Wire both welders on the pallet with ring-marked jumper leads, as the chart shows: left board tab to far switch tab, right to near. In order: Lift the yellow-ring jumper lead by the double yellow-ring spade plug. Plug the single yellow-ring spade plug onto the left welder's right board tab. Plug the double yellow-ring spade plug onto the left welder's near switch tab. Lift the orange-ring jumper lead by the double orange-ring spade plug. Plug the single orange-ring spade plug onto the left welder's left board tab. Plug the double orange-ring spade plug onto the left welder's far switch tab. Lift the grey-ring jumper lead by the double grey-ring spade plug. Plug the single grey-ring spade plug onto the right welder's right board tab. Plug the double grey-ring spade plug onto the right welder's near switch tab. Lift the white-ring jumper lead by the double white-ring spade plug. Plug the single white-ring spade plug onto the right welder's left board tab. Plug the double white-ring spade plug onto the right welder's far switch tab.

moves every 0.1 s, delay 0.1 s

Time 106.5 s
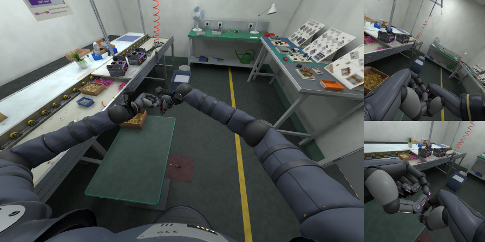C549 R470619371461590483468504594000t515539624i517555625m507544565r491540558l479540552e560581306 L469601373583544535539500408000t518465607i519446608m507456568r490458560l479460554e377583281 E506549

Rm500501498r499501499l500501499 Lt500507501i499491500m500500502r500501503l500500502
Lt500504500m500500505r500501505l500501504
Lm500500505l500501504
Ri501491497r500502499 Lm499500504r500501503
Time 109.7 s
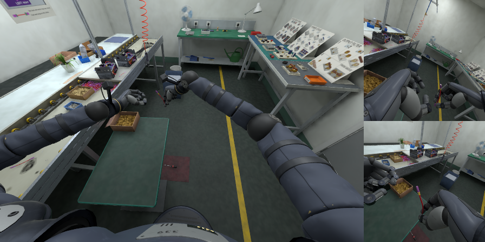C549 R475608376461590483468504594000t516539624i517555625m507545563r490543556l478542551e562575308 L454593369583544535539500408009t518470607i518437608m506456574r491460566l479461560e368572271 E506549

hold
B500500499
hold
B500500499
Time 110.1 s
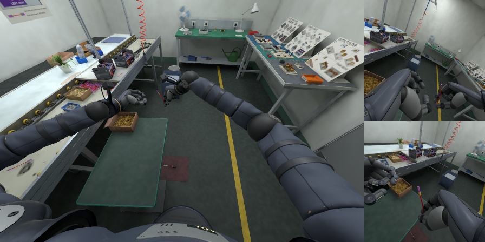C549 R475608376461590483468504594000t516539624i517555625m507545563r490543556l478542551e562576308 L454593369583544535539500408009t518470607i518437608m506456574r491460566l479461560e368572272 E506549

B500500498
B500500497
B500500497
B500500496
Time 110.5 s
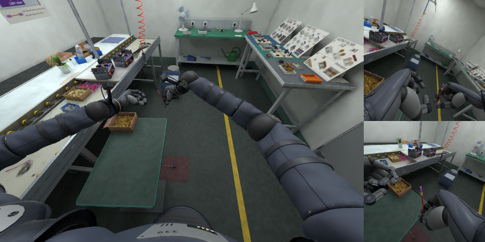C549 R475608376461590483468504594000t516539624i517555625m507545563r490543556l478542551e562575308 L454593369583544535539500408009t518470607i518437608m506456574r491460566l479461560e368572272 E506549

B500500496
B500500495
B500500495
B500500494
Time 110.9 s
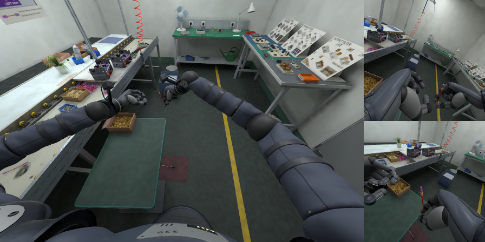C549 R475608376461590483468504594000t516539624i517555625m507545563r490543556l478542551e562575308 L454593369583544535539500408009t518470607i518437608m506456574r491460566l479461560e368572272 E506549

B500500494
B500500493
B500500493
B500500493
